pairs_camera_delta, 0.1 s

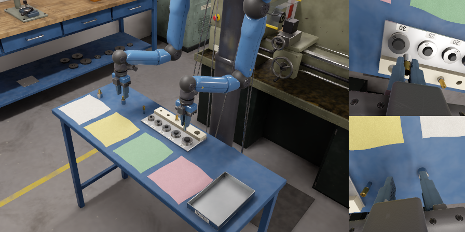R -283 -120 1905, -2 80 59, -76 -40 52, 45. L 52 35 1678, -3 81 59, -76 -40 51, 13. Base. Camera 1141, 3 -80 -59

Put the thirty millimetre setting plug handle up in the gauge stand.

R: position x=-38 y=-18 z=+22 rotation rx=+0.2 ry=-0.2 rz=+0.3 | L: position x=-19 y=-22 z=+32 rotation rx=+0.3 ry=+0.0 rz=+0.1 grip=-13 | base forward=+0 left=+0 turn_left=+0.0
